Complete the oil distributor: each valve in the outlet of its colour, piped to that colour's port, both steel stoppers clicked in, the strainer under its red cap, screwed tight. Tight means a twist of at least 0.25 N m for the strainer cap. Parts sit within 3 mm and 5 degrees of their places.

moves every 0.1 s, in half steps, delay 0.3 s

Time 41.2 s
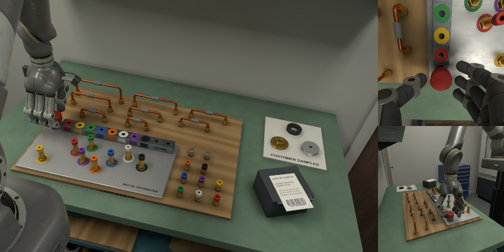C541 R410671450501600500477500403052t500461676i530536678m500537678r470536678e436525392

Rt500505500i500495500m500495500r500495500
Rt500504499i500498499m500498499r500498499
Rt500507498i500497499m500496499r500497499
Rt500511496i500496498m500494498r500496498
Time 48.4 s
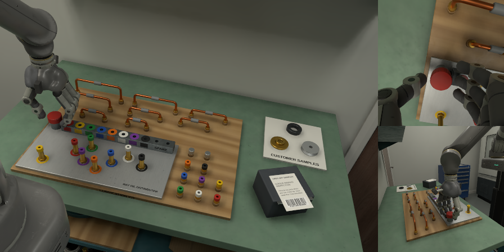C541 R410671450500600500599500517053t500461676i530537678m500537678r470536678e384535382

R500500500498402501500
R500498500498402501500
R500498500500400500500
R500498500500400500500e538486507
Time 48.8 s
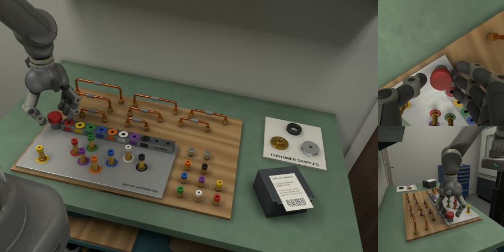C541 R410671450500600500565500576053t500461676i530537678m500537678r470536678e392530384

R500500500500400500500
R500500500500400500500
R502500499500400500500
R502500499500400500500
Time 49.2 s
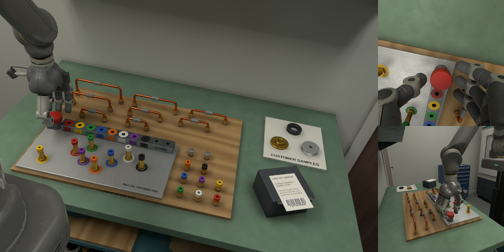C541 R410671450500600500484500599053t500461676i530537678m500537678r470536678e404526387

R500500500500400500500
R500500500498402501500
R500500500498402501500e535498506
R502500499500400500500
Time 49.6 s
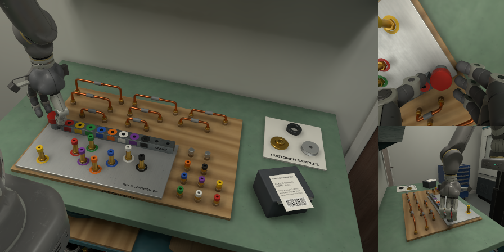C541 R410671450500600501425500566053t500461676i530537678m500537678r470536678e412524388

R499500498500400500500
R500500500500400500500
R501500502500400500500
R500500500500400500500
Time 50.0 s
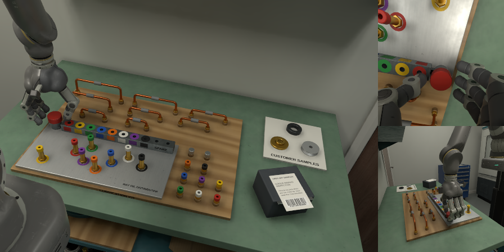C541 R410671450500600500401500484053t500461676i530537678m500537678r470536678e423524390

R500500500500402500500
R500500500500406500500
R500498500500428500500e523504504
R500498500500454500500
